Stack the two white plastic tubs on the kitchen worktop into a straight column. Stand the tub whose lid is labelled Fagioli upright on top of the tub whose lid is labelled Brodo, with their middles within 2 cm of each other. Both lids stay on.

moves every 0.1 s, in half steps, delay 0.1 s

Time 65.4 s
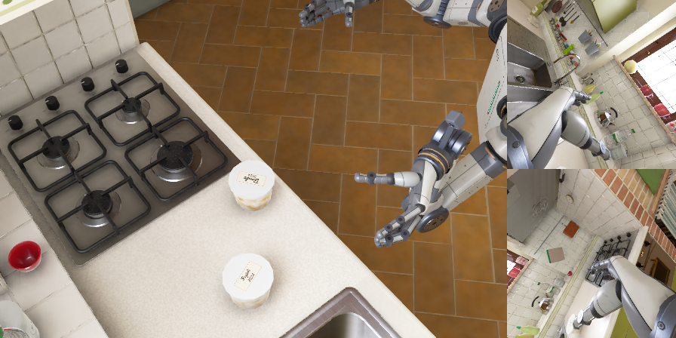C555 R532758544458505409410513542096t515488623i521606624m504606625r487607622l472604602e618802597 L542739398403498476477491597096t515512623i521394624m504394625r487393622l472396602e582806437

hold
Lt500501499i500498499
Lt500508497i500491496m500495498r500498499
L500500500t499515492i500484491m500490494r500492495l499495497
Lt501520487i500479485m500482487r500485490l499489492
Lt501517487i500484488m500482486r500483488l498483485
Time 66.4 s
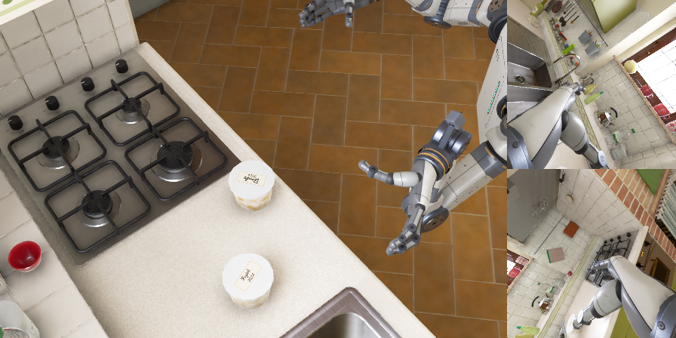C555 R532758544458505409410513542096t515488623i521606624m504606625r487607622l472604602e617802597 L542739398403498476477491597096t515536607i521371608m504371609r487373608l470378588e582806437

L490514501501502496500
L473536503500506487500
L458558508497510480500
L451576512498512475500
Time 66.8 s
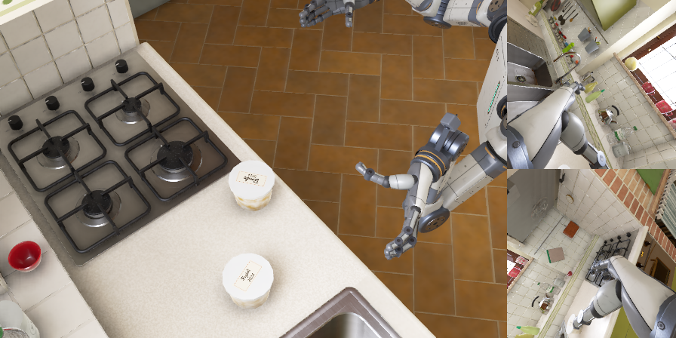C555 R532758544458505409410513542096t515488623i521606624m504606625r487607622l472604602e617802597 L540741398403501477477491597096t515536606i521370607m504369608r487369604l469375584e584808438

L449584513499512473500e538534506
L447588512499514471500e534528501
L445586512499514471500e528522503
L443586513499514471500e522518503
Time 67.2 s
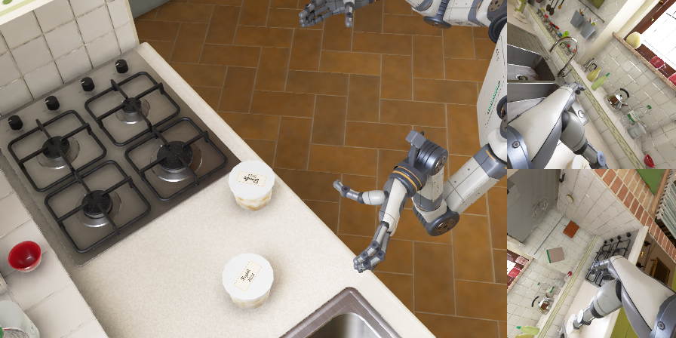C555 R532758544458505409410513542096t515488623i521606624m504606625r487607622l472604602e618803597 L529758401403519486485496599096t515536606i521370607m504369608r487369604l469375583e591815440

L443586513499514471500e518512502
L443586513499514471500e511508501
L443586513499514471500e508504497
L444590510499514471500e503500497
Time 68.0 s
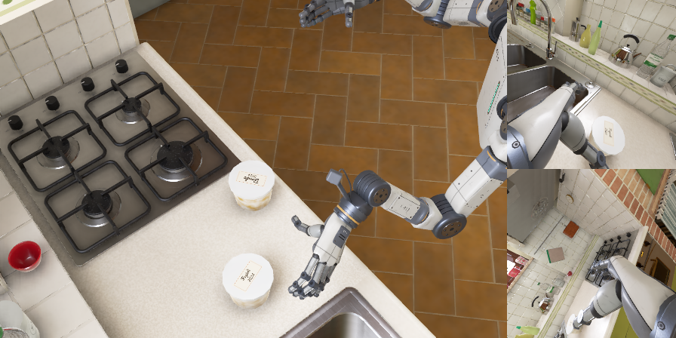C555 R532758544458505409410513542096t515488623i521606624m504606625r487607622l472604602e617803597 L504801407421561505506500600096t515536606i521370607m504369608r487369604l469375583e595818440

L484538503499504492500
L492518503
L498502501
hold
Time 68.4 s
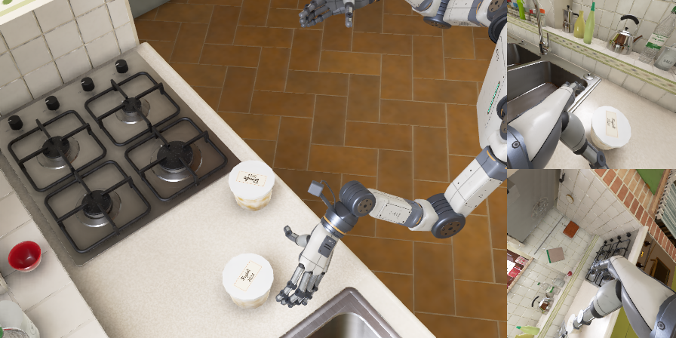C555 R532758544458505409410513542096t515488623i521606624m504606625r487607622l472604602e617803597 L500811407426567508510500599096t515536606i521370607m504370608r487369604l469375583e595818440

hold
hold
L484514501
L465528501
L449542505
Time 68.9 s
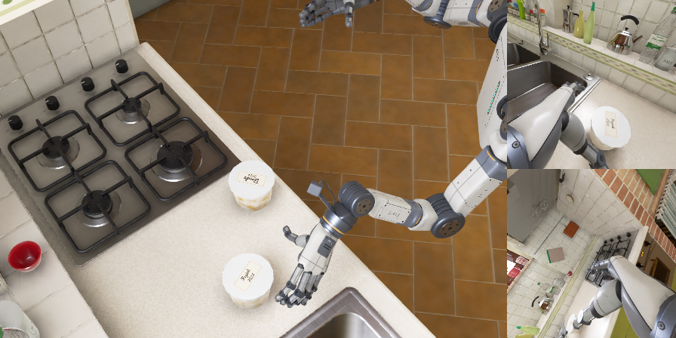C555 R532758544458505409410513542096t515488623i521606624m504606625r487607622l472604602e617803597 L499812407426567507510500600096t515536606i521370607m504369608r487369604l469375583e594818440

L442548505t500496504i500506504m500505504r500505505l502504505
L443548507t500495505i500506505
L451542506m500505504r500505504
L464532506t500499501i500499499m501500500
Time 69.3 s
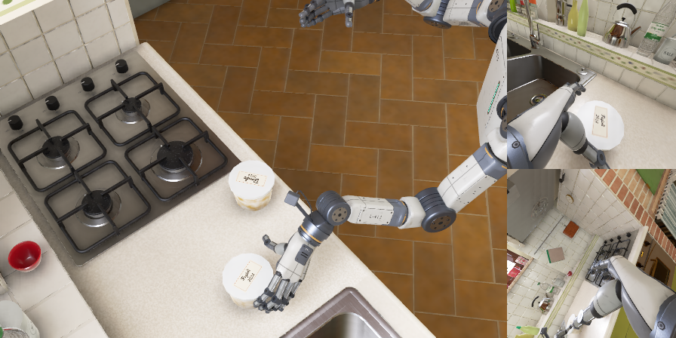C555 R532758544458505409410513542096t515488623i521606624m504606625r487607622l472604602e617803597 L487821408426567508510500599096t515533609i521375610m504373611r487373608l470378587e588814443

L476522504t500497502i500501501m500501501l500501501
L486512503t500499501i500500501
Lt500497501i500504502m500502501
Lt500501500i500501501m500501501
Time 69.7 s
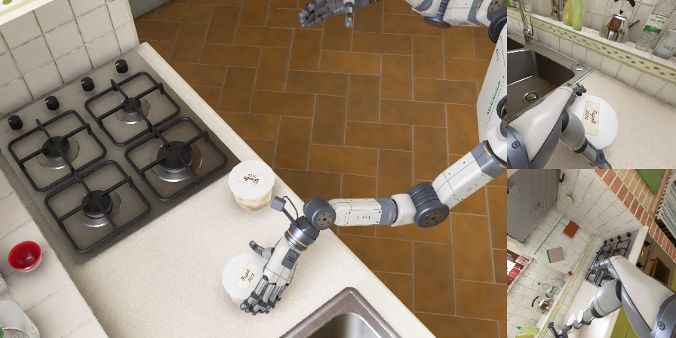C555 R532758544458505409410513542096t515488623i521606624m504606625r487607622l472604602e617803597 L481827409426567508510500599096t515530612i521376612m504375613r487375609l471380589e585812444

Lt500499501i500502501r500506505l501505505
Lt500495504i500503502m500502501
Lt500497502i500505504m500505504r500505504l501503503
Lt500497502r500506504l500504503
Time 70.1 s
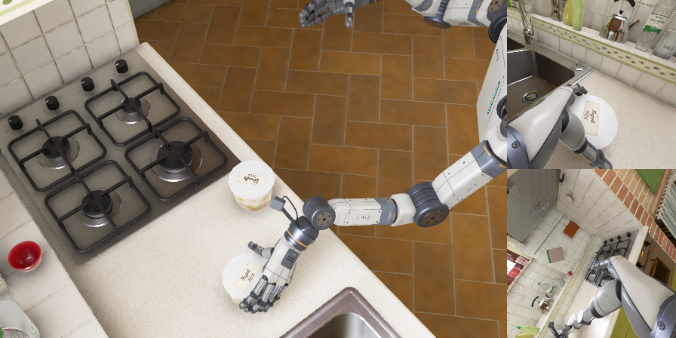C555 R532758544458505409410513542096t515488623i521606624m504606625r487607622l472604602e617803597 L481827409426567507510500599096t515527614i521379614m504377614r487380614l472384593e585811444

Li500503503m500504504r500506504l500504503
Lt500498501i500505503m500505503r500506503l500504503
Lt500497502i500506504m500505504r500506503l500506505
Lt500496502i500501500m500505503r500505503l500506505
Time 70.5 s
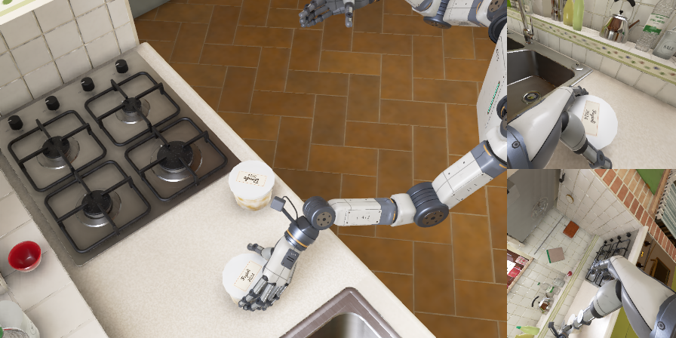C555 R532758544458505409410513542096t515488623i521606624m504606625r487607622l472604602e617803597 L481827409426567507510500599096t515524616i521384618m504383619r488387618l472389597e585812444

L500500500t500496502m500505503l500505504
Lt500496502m500506503r500504502l500506504
Lt500496502m500505503r500505501
Lt500497502i500499500m500505503r500505501l501504502
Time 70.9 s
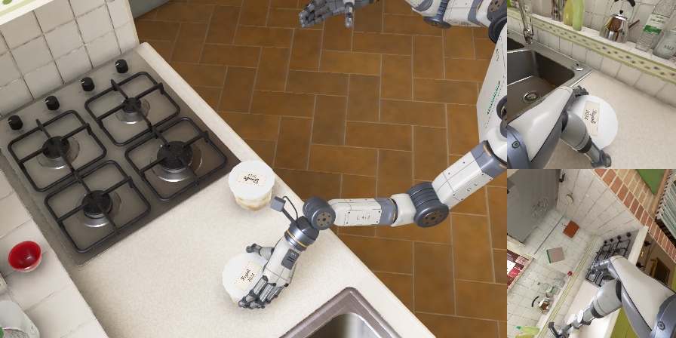C555 R532758544458505409410513542096t515488623i521606624m504606625r487607622l472604602e617803597 L481827409426567507510500599096t515519619i521384618m504390623r488392621l472396603e585812444

Lt500496503m499500500r500506500l501504502
Lt500496502m500499499r500501500l500502501
Li500502501m500502501r500498500l500496498
Lt500490502i500505502m500505501
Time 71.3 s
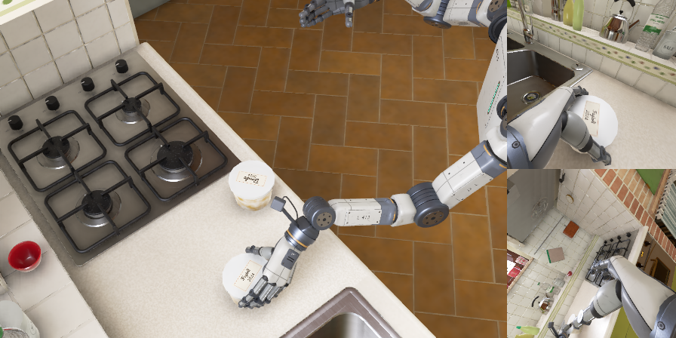C555 R532758544458505409410513542096t515488623i521606624m504606625r487607622l472604602e617803597 L481827409426567508510500599096t515517621i521383618m504390624r487394621l472400605e585812444

Lt500485503i500508503m500507502r500500501
Lt499484503i500509503m500508501r500501501
Lr500503501
Lm501508501
Lr500503501
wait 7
L500490506
L501478515
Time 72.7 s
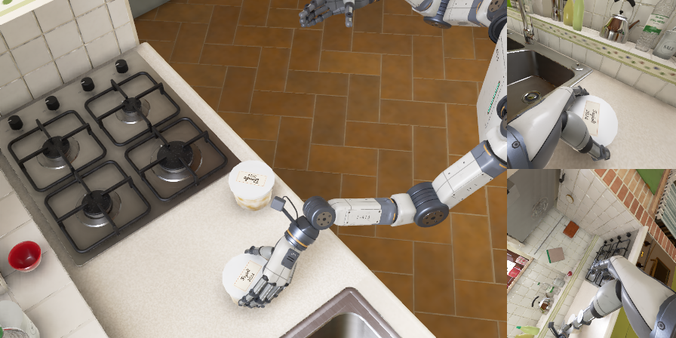C555 R532758544458505409410513542096t515488623i521606624m504606625r487607622l472604602e617803597 L481827409426567507510500599096t516512622i521386618m504393624r487394622l472396602e585812444

L499458528501500502500
L500442536e491492510
L503430547
L504424556500504500500t500488502i499509503m501508502
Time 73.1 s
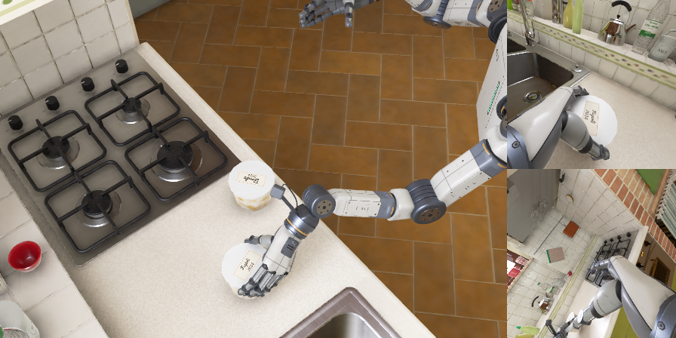C555 R532758544458505409410513542096t515488623i521606624m504606625r487607622l472604602e617802597 L481820414426567507510500600096t515511622i521385618m503392624r487393622l472396602e584811446

L502422569500510500500e484484508
L503428577500516500500e484484503
L503442583500518500500e487488505
L502456594500520500500e490490508
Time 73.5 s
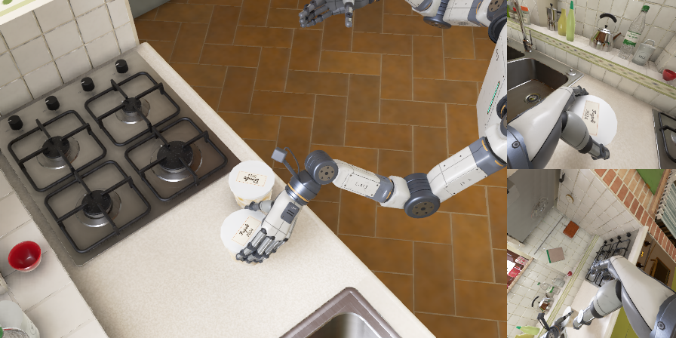C555 R532758544458505409410513542096t515488623i521606624m504606625r487607622l472604602e618802597 L482804428426566512515500599096t515511623i521385618m503391624r487393622l472396602e581808448

L504470598500518500500e492492507
L505486602500518500500e494494506
L503496602500518500500e495494504
L502498599500518500500e492490503
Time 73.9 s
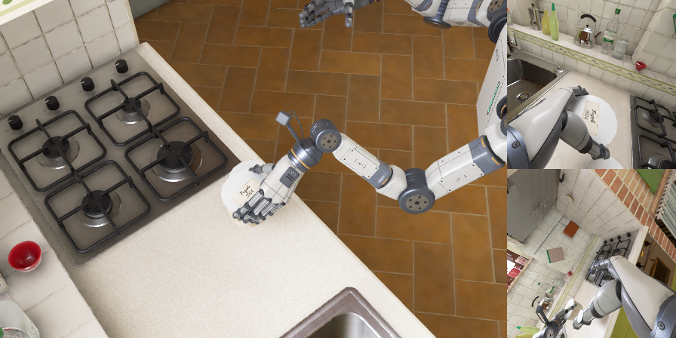C555 R532758544458505409410513542096t515488623i521606624m504606625r487607622l472604602e617803597 L483798450429567521529500596096t515511623i521385618m503391624r487393621l472396602e579806450

L504504587500518500500e495492504
L504510575500514500500e497494503
L503512558502512499500e496494499
L501510540502508499500e498498501
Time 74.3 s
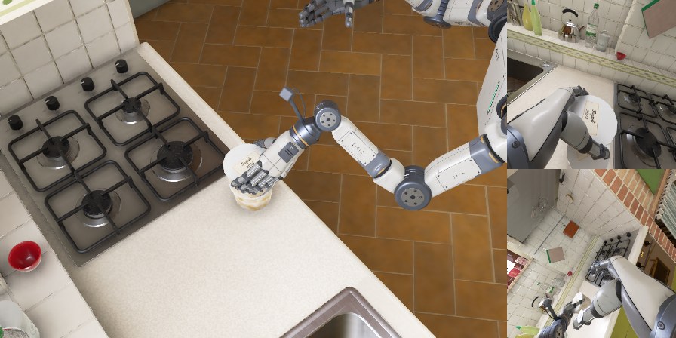C555 R532758544458505409410513542096t515488623i521606624m504606625r487607622l472604602e618802597 L483800470432567529540500592096t515511623i521385618m503391624r487393622l472396602e577805451

L501504521t499490502i499510504m502510502r501504501
L503500508500502500500
hold
hold
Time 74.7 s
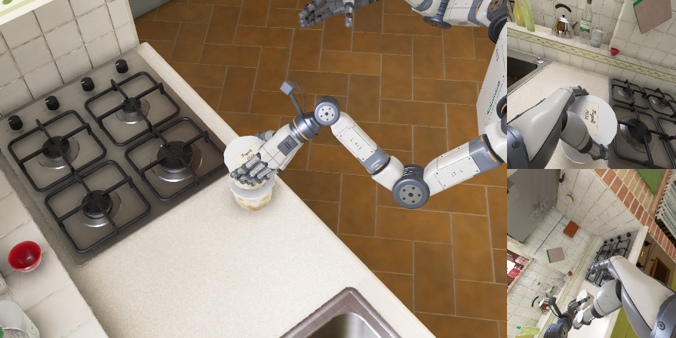C555 R532758544458505409410513542096t515488623i521606624m504606625r487607622l472604602e618802597 L483801475433567533543499590096t515512622i521385618m503392624r487393622l472396602e577804452

hold
hold
L500506500
L501516502t501487502m501507501
L501520502
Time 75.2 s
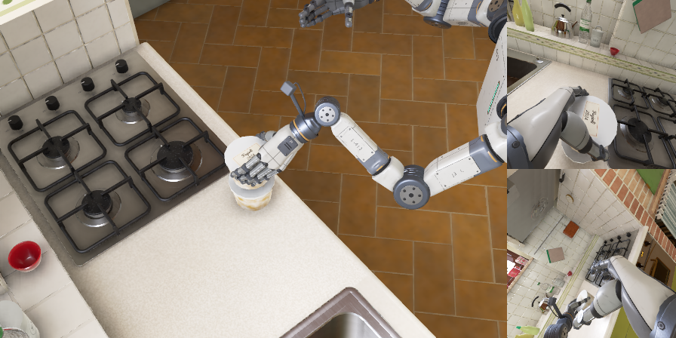C555 R532758544458505409410513542096t515488623i521606624m504606625r487607622l472604602e618802597 L483802475433567533543499590096t514513622i521386619m503393625r487394622l472396602e577805452

L501516502
L503514501t500489502m502509502
L503510501
L500502500
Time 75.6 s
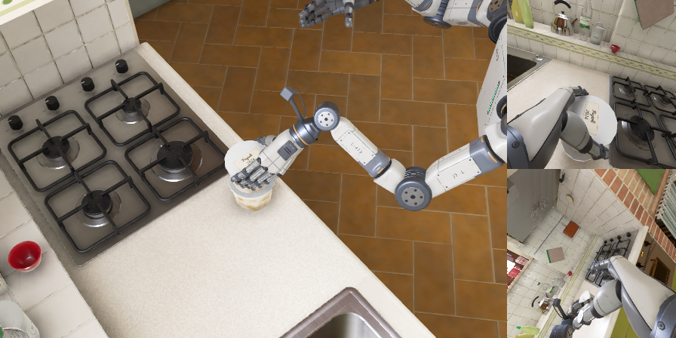C555 R532758544458505409410513542096t515488623i521606624m504606625r487607622l472604602e618802597 L483806476433567533543499590096t515511623i521385618m503392624r487393621l472396602e579807452

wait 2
L500502500t500495501i500505502m501505501r500502501
Lt499500500i499500500m500500501r499500500
Lt500502500i500498499m500498499r500498499l500498498
Lt500504499i500496497m500496497r500496498l500496497
Lt500507497i500489491m500495495r501491494l501493495
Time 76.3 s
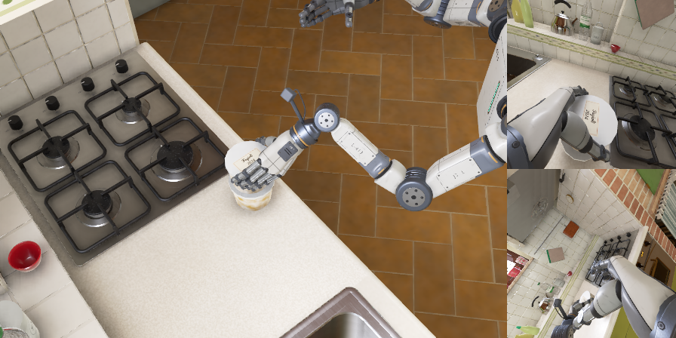C555 R532758544458505409410513542096t515488623i521606624m504606625r487607622l472604602e618802597 L483807476433566533544500590096t516515622i521383617m503389624r487392621l472396602e579807452

Lt500518488i500488489m501485488r500483488l498484487
Lt500518487i500491493m501489493r500486490
Lt500510492m500491494r500492494
Lt499504497i500501502l499497496
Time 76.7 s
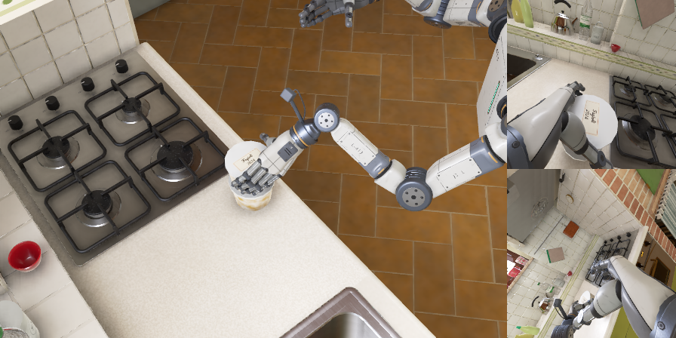C555 R532758544458505409410513542096t515488623i521606624m504606625r487607622l472604602e618802597 L483807476433567533543499590096t516532612i521371607m504376614r487375610l471381590e579807452

Lt499499501i500505505m500499499
L507494496t499503495i500500499m500495495r500494495l499496495
L518482492t500504495m500495496l499496496
L531468485r500496496
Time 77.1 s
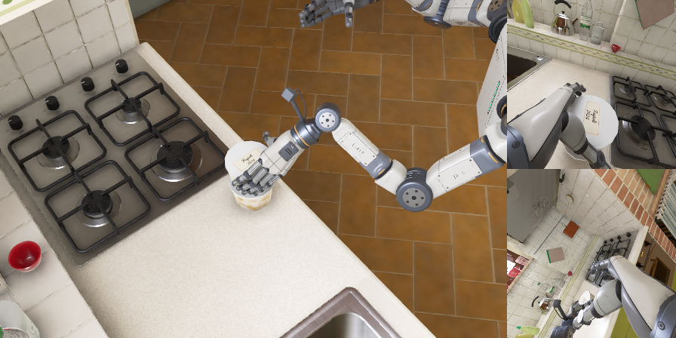C555 R532758544458505409410513542096t515488623i521606624m504606625r487607622l472604602e618802597 L484806475433567533543500590096t515535608i521373609m504372610r487371607l471379589e579807451

L542458480r500499499l499496495
L549448475e503500472
L550440474
L549434475
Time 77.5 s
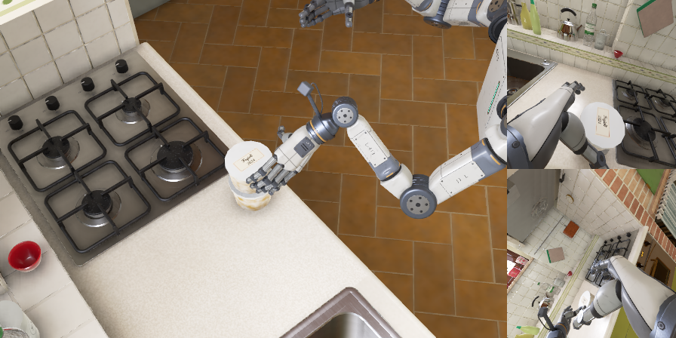C555 R532758544458505409410513542096t515488623i521606624m504606625r487607622l472604602e618803597 L494796471433566533543499590096t515536606i521371607m504370608r487369604l469375583e580808447

L544434479
L536442481498500501500
L529452486
L518470492
